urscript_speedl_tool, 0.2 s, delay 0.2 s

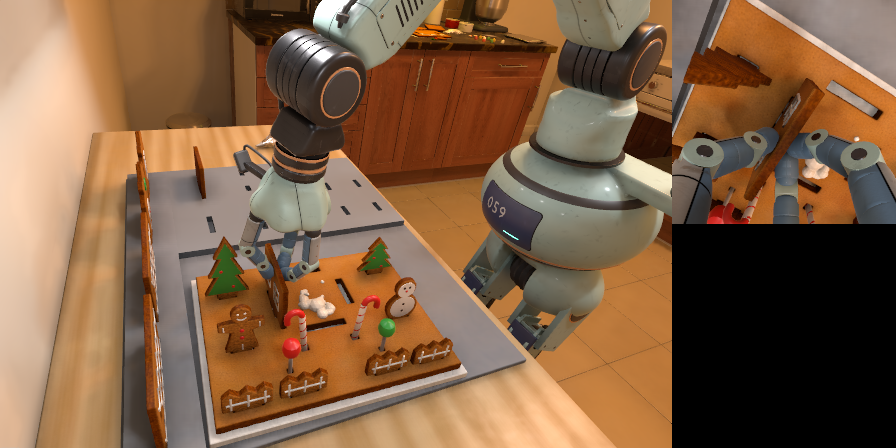R -40 355 424, -12 99 4, 93 10 35, 5, tips 0 -13 147, 7 6 144, -7 6 144. Base. Camera 447, 5 55 83, 100 -10 0

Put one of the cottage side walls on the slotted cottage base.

speedl(in_tool([0.000, 0.000, 0.000, 0.00, 0.00, 0.00]), a=5)
rq_move(238)
set_thumb([0.000, -0.030, 0.006])
set_index([0.023, 0.016, 0.003])
set_middle([-0.023, 0.013, 0.003])
set_base([0.000, 0.000, 0.00])
